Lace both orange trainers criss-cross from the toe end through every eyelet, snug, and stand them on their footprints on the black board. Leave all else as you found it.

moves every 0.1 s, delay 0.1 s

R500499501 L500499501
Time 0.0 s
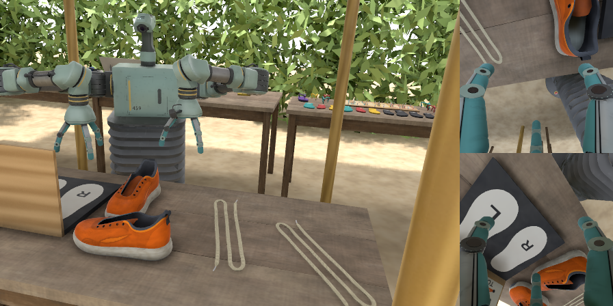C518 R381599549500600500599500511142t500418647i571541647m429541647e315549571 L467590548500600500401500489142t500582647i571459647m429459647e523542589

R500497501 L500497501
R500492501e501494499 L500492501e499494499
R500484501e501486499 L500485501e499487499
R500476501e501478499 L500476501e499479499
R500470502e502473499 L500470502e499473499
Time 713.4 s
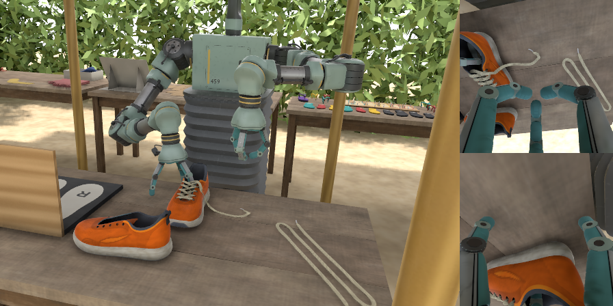C518 R460626538513598489594491534142t500418647i571541647m429541647e405594590 L514589503500600501599500515015t500516633i513492633m487492633e582526521

L501564510499492500500i500501500
L501564510499493500500
L501563510500493500500
L501552508500494500500
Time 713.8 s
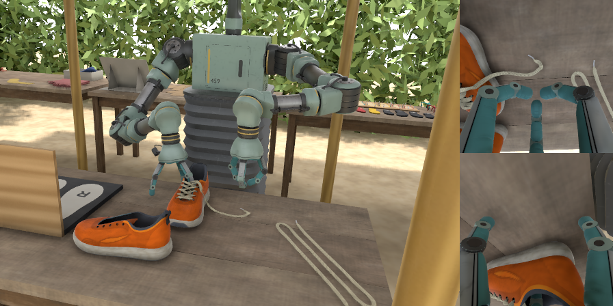C518 R460626538513598489594491534142t500418647i571541647m429541647e406594590 L514611506500600500597500524014t500515633i514493632m486493632e582541522

L500532505
Rm506496503
hold
hold
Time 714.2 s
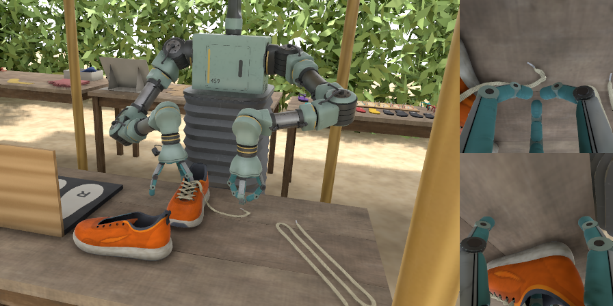C518 R460626538513598489594491534142t500418647i571541647m429541647e406594590 L514622508500600500596500528014t500515633i514493632m487493632e581550524

hold
Rm507496503 L507517505500498500500
L513533508500496500500
L514536508
L508524505
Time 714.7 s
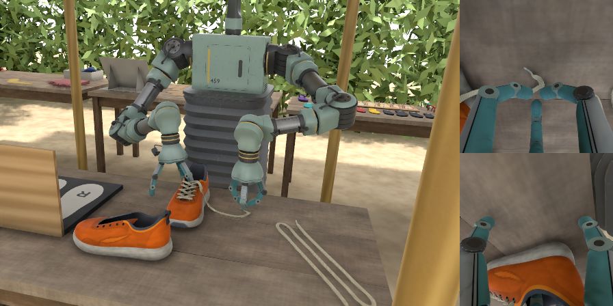C518 R460626538513598489594491534142t500418647i571541647m429541647e406594590 L517629509500600500595499531014t500515633i514493632m487493632e583553525

L503512502
L500508501
hold
hold
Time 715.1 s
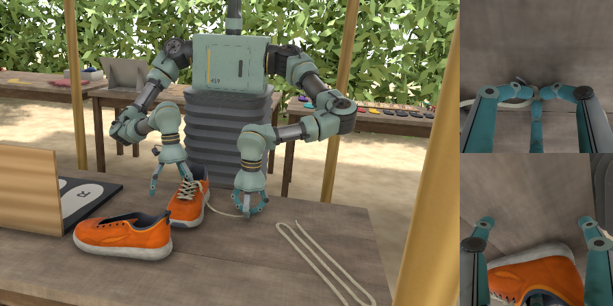C518 R460626538513598488594491533142t500418647i571541647m429541647e406594590 L518634510500600500595500531014t500515633i514493632m487493632e584557527

L500499501
hold
Rm506496502
Lt500496500i496502500m504502500
Lt500495500
L500499501t500495500i496502500m504502500
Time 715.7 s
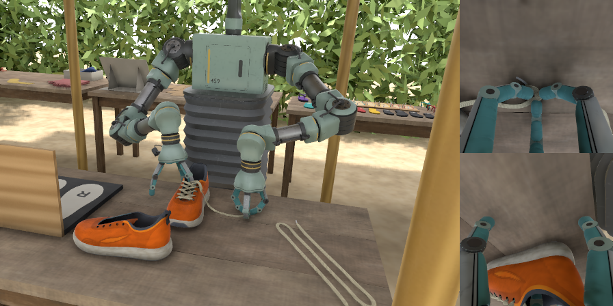C518 R460626538513598489594491533142t500418647i571541647m429541646e406594590 L518634510500600500595500531010t500513633i512494633m488493633e584558528

Lt500495500i495502500m504502500
Lt500495500i496502500m504502500
L500500501t500495500i495502500m505503500
Rm507495503 Lt500494499i495503499m505503499
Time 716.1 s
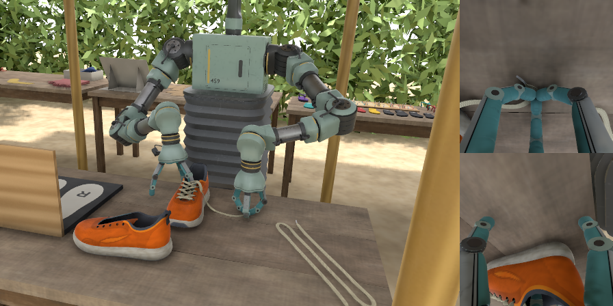C518 R460626538513598489594491533142t500418647i571541647m429541646e406594590 L518634510500600500595500531001t500507633i508495633m492495633e584558528

L500500501t500499499i499501499m506503499
L500500501m506504498
Lm504503498
Lt500495497i495503496m504502496
Rm507496504 Lt500493496i492505495m506504494
L500499501i492505495m507504494
L500499501
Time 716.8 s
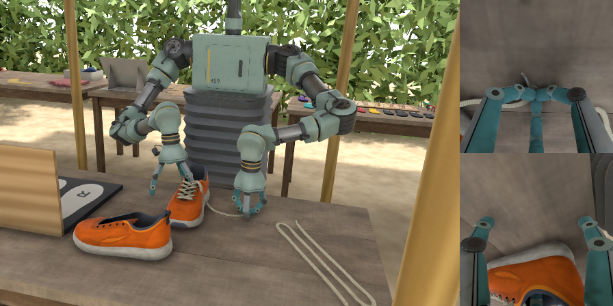C518 R460626538513598489594491534142t500418647i571541647m429541647e406594590 L518634510500600500595500532000t500507633i508495634m494496634e584558528

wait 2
L499487500500502500500
L498472500500504500500
L494455498500506500500
Rm507495502 L490445496500507500500
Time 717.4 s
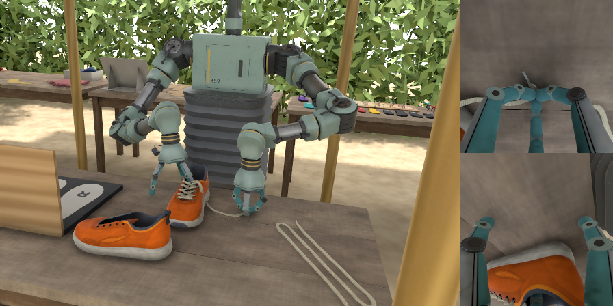C518 R460626538513598488594491533142t500418647i571541647m429541647e406594590 L518631510500600500595500530000t500506634i508495634m494496634e584556527

L486438494500508500500
L484434493500508500500
L483432493500507500500
Rm506496503 L483431493500507500500
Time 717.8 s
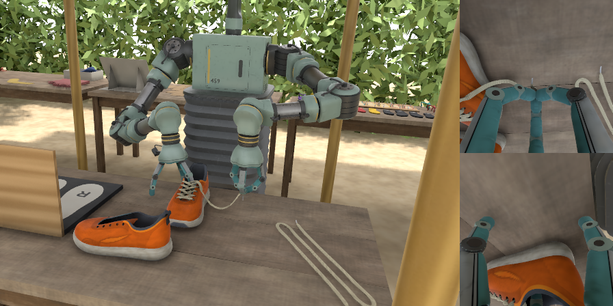C518 R460626538513598489594491533142t500418647i571541647m429541646e406594590 L514612508500600500598500521000t500506634i508495634m494496634e582543523

L482431493500507500500
L483431493500507500500
L485433493500507500500e482457495
L488436493500507500500e486460498
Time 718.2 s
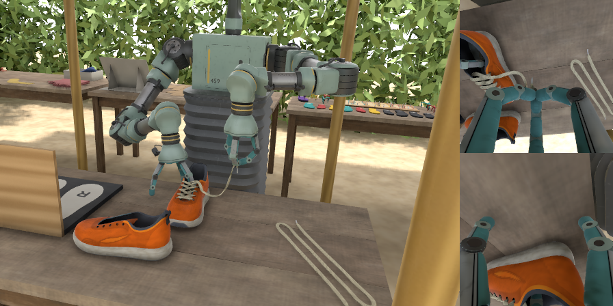C518 R460626538513598489594491534142t500418647i571541647m429541646e406594590 L508589505500600500599500513000t500506634i508495634m494496634e577527519

L495442494500507500500e490467500
L500450495500507500500e496472502
Rm507495503 L503467497e498481502
L503483499
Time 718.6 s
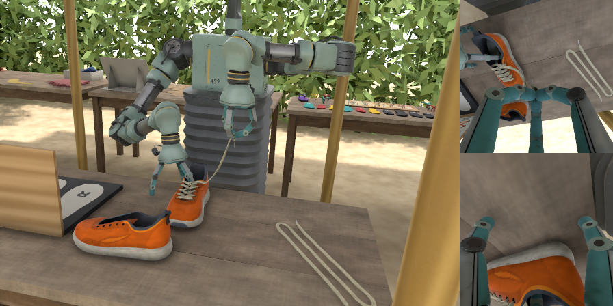C518 R460626538513598489594491534142t500418647i571541647m429541646e406594590 L505569503500600500600500505000t500506634i508495634m494496634e574514519

hold
hold
hold
hold
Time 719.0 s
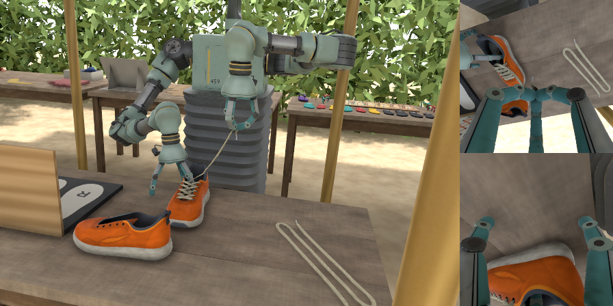C518 R460626538513598489594491534142t500418647i571541647m429541646e406594590 L506565502500600500600500503000t500506634i508495634m494496634e574511520

hold
Lt500493496i492506494
L501497500t500491494i490507492m510506491
L502496500i489507491
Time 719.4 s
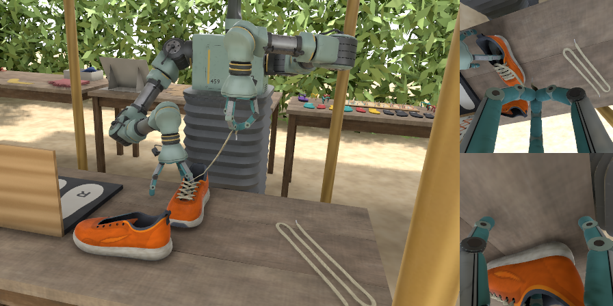C518 R460626538513598489594491534142t500418647i571541647m429541646e406594590 L506565502500600500600500503000t500506634i508495634m494496634e574511520

L503495499
L503495499
L503495499
L503494499
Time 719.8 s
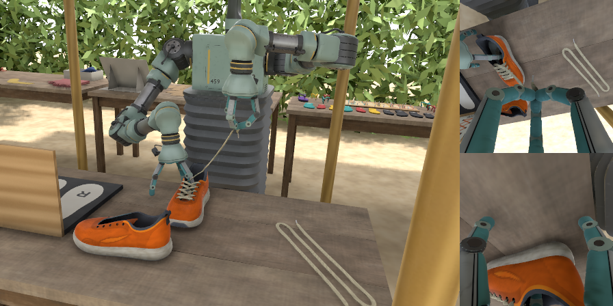C518 R460626538513598489594491534142t500418647i571541647m429541646e406594590 L507564502500600500600500503000t500506634i507494634m494496634e575510520

Rm507496504 L503494500
L503494500
L503495500
Rm508496503 L504495499
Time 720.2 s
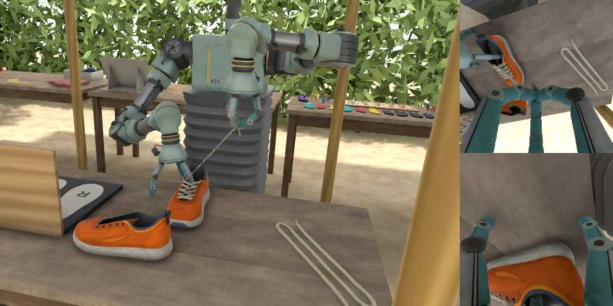C518 R460626538513598489594491534142t500418647i571541647m429541647e405594590 L508562501500600500600500503000t500506634i507494634m494496634e575509520

L504494499
R500499501500500500500 L500499501
Rm508495503
R500499501
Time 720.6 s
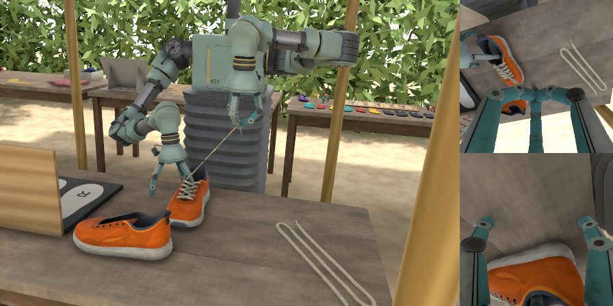C518 R460626538514598488594491534142t500418647i571541647m429542647e405594590 L509561501500600500600500503000t500506634i507494634m494496634e576509521

Rm506495502
hold
hold
R499485501m505496502
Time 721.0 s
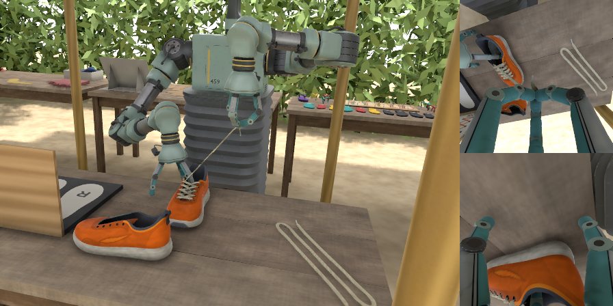C518 R460626538514598488594491534142t500418647i571541647m431540647e405594590 L508562501500600500600500503000t500506634i507494634m494496634e576509520

R499471501 L498498503
R499458501m504497502 L486495512
R500455501m503498501e484463470 L472492523
R500453502m501499501e486461470 L460489533
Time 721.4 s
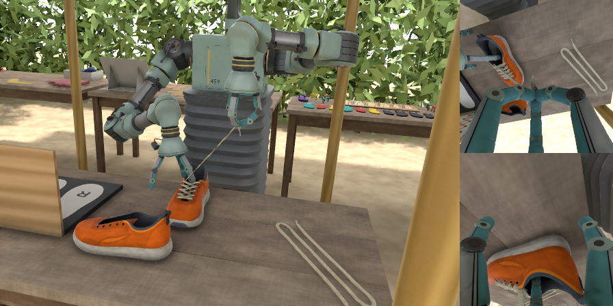C518 R460619538513598488594491534142t500418647i571541647m432538648e402588585 L507562502500600500600500503000t500506634i507494634m494496634e575509520

R498455502m498502499 L456488537
R489465502m496503498 L455487537500499500500
R479478501501500501500m496503498 L456488537
R473489501 L459493536
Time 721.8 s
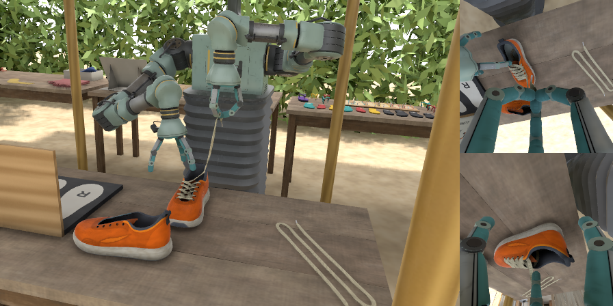C518 R459604538513598488594492534142t500418647i571541647m432539648e396575577 L494558513500600500600500503000t500506634i507494634m494496634e563503520

R471494501 L462500536
R473498501e486501516 L468513536
R475500501e489504516 L474525535500499501500e471517496
R478503501501500501500e492505514 L483537528
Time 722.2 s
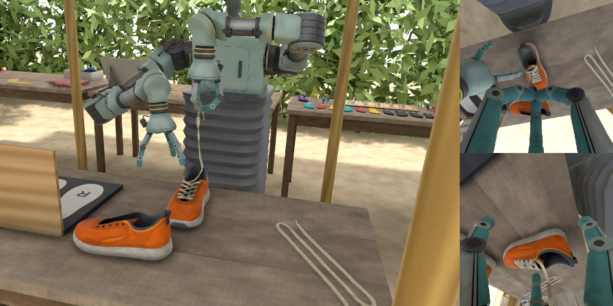C518 R449601538513599489594492533142t500418647i571541647m429541647e389571581 L480558525500600500600500504000t500506634i507494634m494496634e550499521

R481504501 L491543518
R485504501 L497546509
R487503501500500501500 L500548504500499500500
R489503501 L501549502
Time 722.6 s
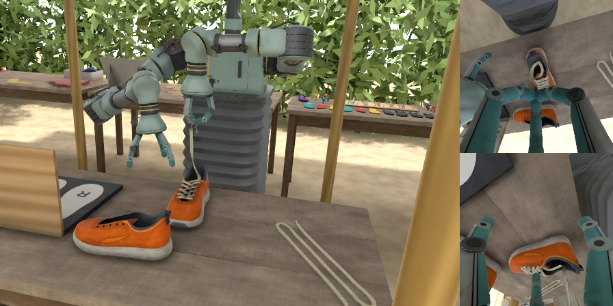C518 R442603538512599490594492533142t500418647i571541647m429541647e386572586 L475572533500600500600500505000t500506634i507494634m494496634e544508519

R491502501 L501549502
R494502501 L501548501e499544497
R496501501 L501547499500499501500e500544499
R498501500 L501544496e502542500
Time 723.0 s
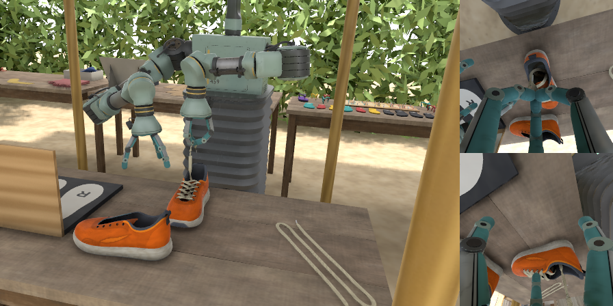C518 R439604539512599490594492533142t500418647i571541647m429541647e385573588 L475589533500600500600500506000t500506634i507494634m494496634e543521517

R499500500 L501539494t500492494e500538502
L501526495t500496496i493505494m506504494e499526502
R500498501 Lt500504498i501501497m498500497
Lt500510500i506498499m493496499
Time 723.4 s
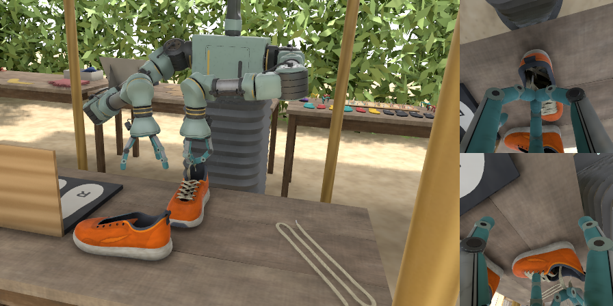C518 R438605538511599490594493533142t500418647i571541647m429541647e384574589 L475603531500600500600500507000t500506634i507494634m494496634e543534517

L501500501t500510500i507497499m492495499
Lt500508500m493496500
Lt500502500i502499501m497498501
hold
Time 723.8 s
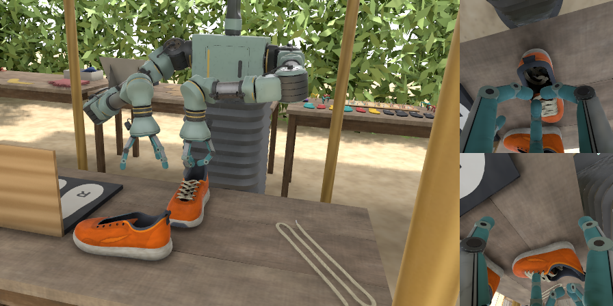C518 R437605539511599490594492533142t500418647i571541647m429541647e384574589 L475604531500600500600500507015t500516633i513492632m487492632e544535518

Lt500499500
Lm500501500
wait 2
L501495501
L501479501
L501463501
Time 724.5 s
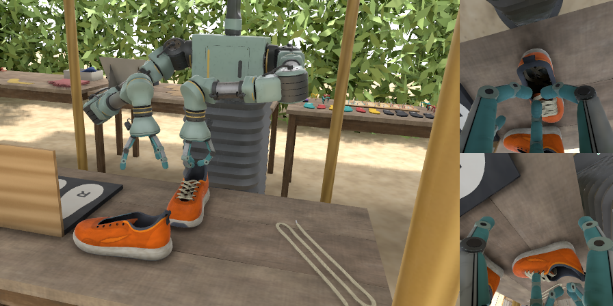C518 R437605539511599490594493533142t500418647i571541647m429541647e384574589 L475604531500600500600500507016t500516633i514492633m485492633e544534518

L501465501
L501479501
hold
hold
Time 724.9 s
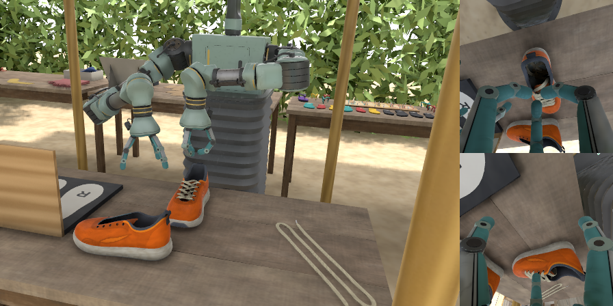C518 R437605539511599490594493533142t500418647i571541647m429541647e384574589 L475594531499600500600501507016t500516633i514492633m486492633e544526517

hold
hold
hold
L502499502
R502498501
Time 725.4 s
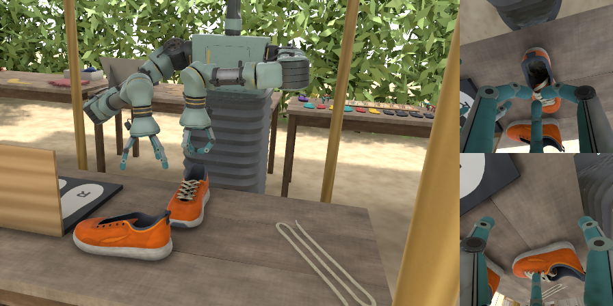C518 R437605539511599490594492533142t500418647i571541647m429541647e384574589 L475594531500600500600500507016t500516633i514492633m486492633e544526517

L502499501
hold
hold
hold
R512495496501504501500 L520496491500505500500
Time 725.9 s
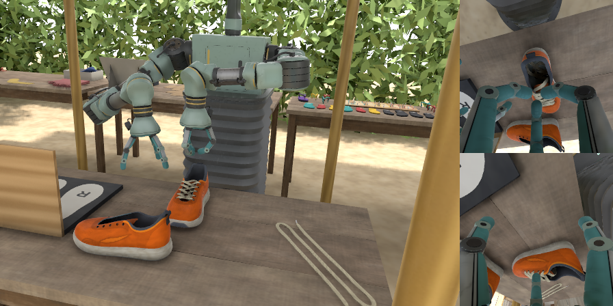C518 R438605539511599490594493533142t500418647i571541647m429541647e384574589 L475594531500600500600500507016t500516633i514492633m486492633e544526517

R524492492502507502500 L539493481500510500500
R534489488503510502500 L555491472500514500500e558504499
R538488487504510502500e524484460 L560491469500516500500e560507503
R537488487504511502500e525484463 L559491470500516500500
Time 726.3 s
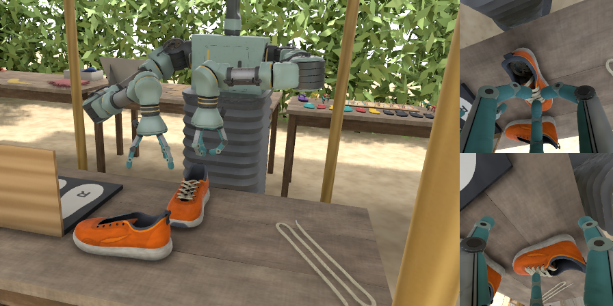C518 R445603536509599491596493526142t500418647i571541647m429541647e387570582 L487592524499600500600501496016t500516633i514492633m486492633e554526516

R535486487503511502500e527482465 L557490470500516500500
R534488488503511502500e528483467 L556491471500516500500
R535488489503510502500 L557492471500516499500
R535488488503510502500 L557491470499516499500
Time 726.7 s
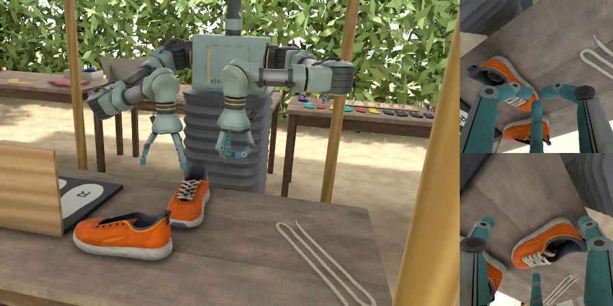C518 R457599531506600495599495513142t500418647i571541647m429541647e395564569 L506589513499600501597501477016t500516633i514492633m486492633e574528519

R535488488502510502500 L557490470499516500500
R535489487502511503500 L557490470500516500500
R535488488502511503500 L557490471500516500500
R535488488502511503500e536482476 L557491471500516499500
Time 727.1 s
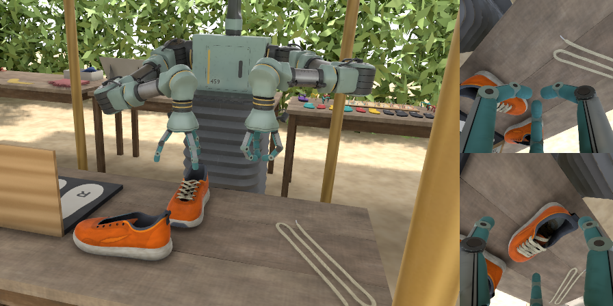C518 R468596526502600498600498500142t500418647i571541647m429541647e405557559 L525586502499600500591501459016t500516633i514492633m486492633e591529524

R532488489502510502500e535486480 L554492473499515499500
R522491492 L538493481499511499500
R511495496
R502498500500501500500 L504497498500502500500
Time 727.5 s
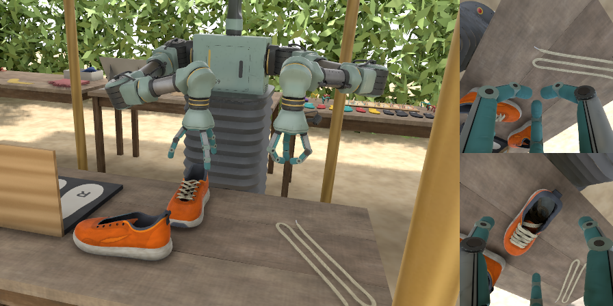C518 R478592522499600500599501490142t500418647i571541647m429541647e416551551 L542584493499600500584500445016t500516633i514492633m485492633e602529530

L498498501
hold
R500501502
R500514502
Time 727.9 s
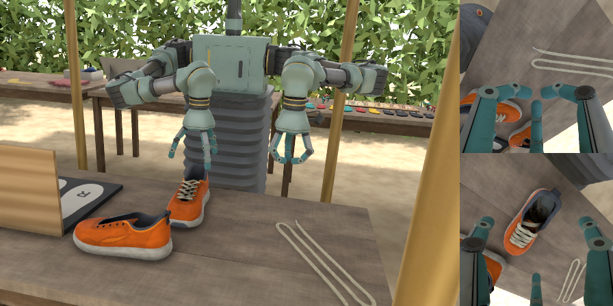C518 R478592522499600500599501489142t500418647i571541647m429541647e417550551 L542584493499600500583501444016t500516633i514492633m486492633e602530530

R499530502
R497542501500500499500
R496546501500501499500e506547518
R497545501
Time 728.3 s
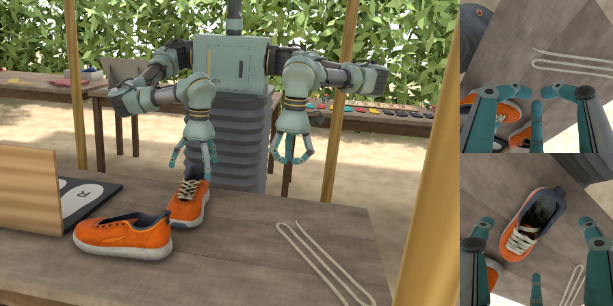C518 R478602522500600500599500489142t500418647i571541647m429541647e418557553 L542584493499600500583501445016t500516633i514492633m485492633e602530530

R499544502
R500543501
R500541502
R499529501
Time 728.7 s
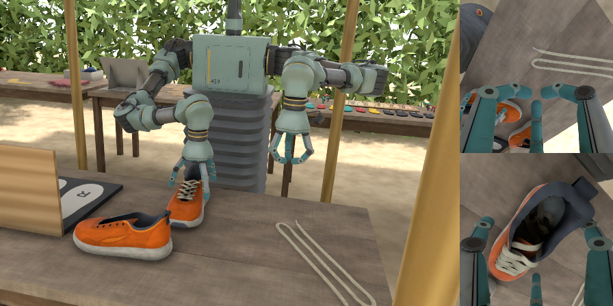C518 R478618522500600501599500489142t500418647i571541647m429541647e420571559 L542584493499600500583501445016t500516633i514492633m485492633e602530530

Re506515509
hold
Rt500504500i496498500m504498500
Rt500505500
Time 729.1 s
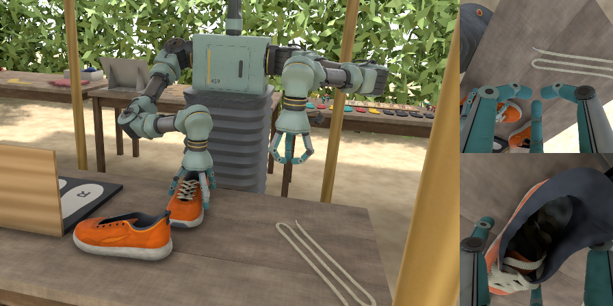C518 R478624522500600500599500489142t500418647i571541647m429541647e422578563 L542584493499600500583501445016t500516633i514492633m485492633e602529530

Ri496498500m504498500
Rt500503500i496498500m504498500
Rt500503500i496498500m504498500
Rt500503500i497498500m503498500
Rt500503500i497498500m503498500
Rt500503500i497498500m503498500
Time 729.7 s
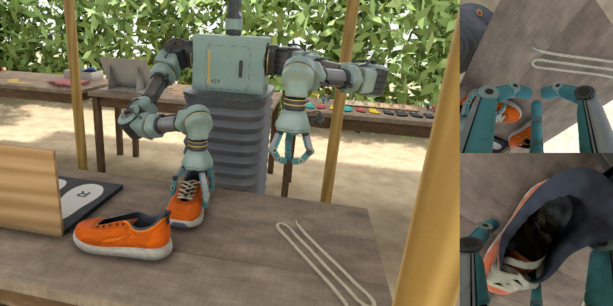C518 R478624522500600500599500489130t500426647i563537647m437536647e422578563 L542584493499600500583501445016t500516633i514492633m485492633e602529530

Rt500503500i497498500m503498500
Rt500503500i497498500m503498500
Rt500503500i497498500m503498500
Rt500503500i497498500m504498500
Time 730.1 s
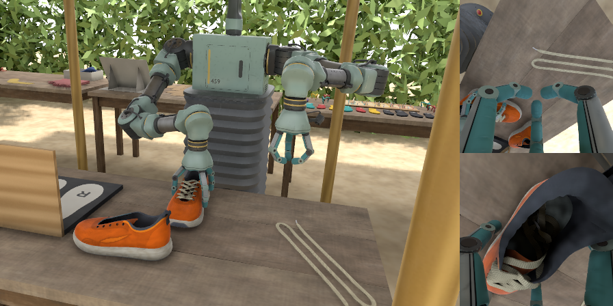C518 R478624522500600500599500489122t500430647i559534647m440535647e422578563 L542584493499600500583501445016t500516633i514492633m485492633e602529530

Rt500503500i497498500
Rt500503500i497498500m504497500
Rt500503500i501501500m504497500
Rt500503500m504497500
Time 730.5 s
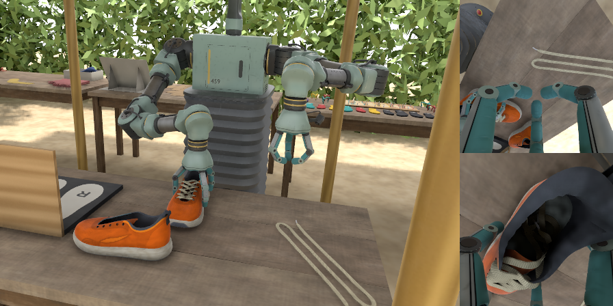C518 R478624522500600500599500489116t500434647i556533647m443534647e422578563 L542584493499600500583501445016t500516633i514492633m485492633e602529530

Rm504497500
Rt500498499m504497500
Rm504497500
Rt500498500i501500500m505496501
Rm505496500
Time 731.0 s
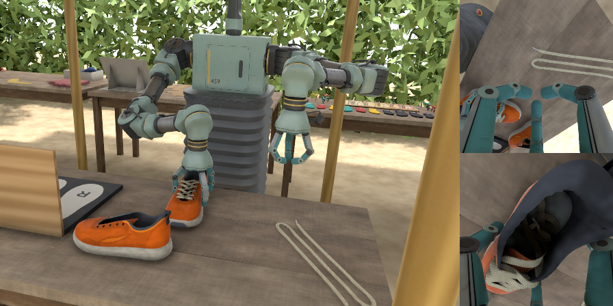C518 R478624522500600500599500489114t500434646i558534647m447531646e422578563 L542584493499600500583501445016t500516633i514492633m486492633e602529530

hold
Rm504497500
Rm505497500
hold
Rm504497500
Rm504496500
Rm504496500
Rm504496500
Rm504496500
Rm504496500
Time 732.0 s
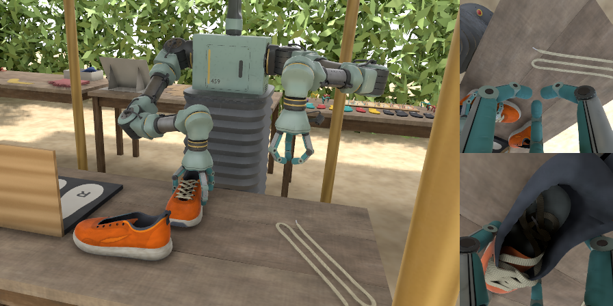C518 R478624522500600500599500489112t500431647i559534647m453529646e422578563 L542584493499600500583501445016t500516633i514492633m485492633e602529530

hold
Rt500506500i498499500m503497500
Rt500510501i493496501m507495500
Rt500512501i491495501m510493500
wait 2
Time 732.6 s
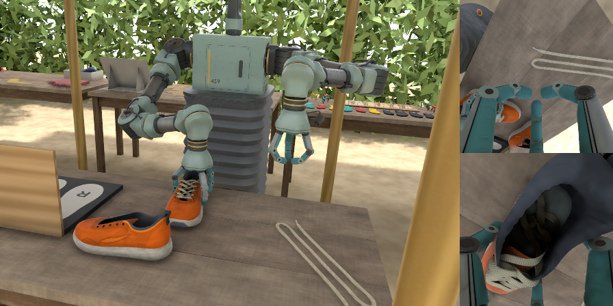C518 R478624522500600500599500489105t500434647i553530648m454529646e422578563 L542584493499600500583501445016t500516633i514492633m485492633e602529530

hold
hold
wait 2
R498499502
hold
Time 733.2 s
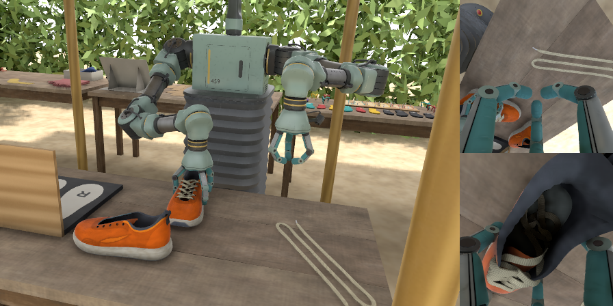C518 R478624522500600500599500489103t500435647i551529648m455530646e422578563 L542584493499600500583501445016t500516633i514492633m485492633e602529530

hold
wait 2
Rt500513501i492495501m513487499
Rt500520500i484491499m520482496
Ri485491499m521482496
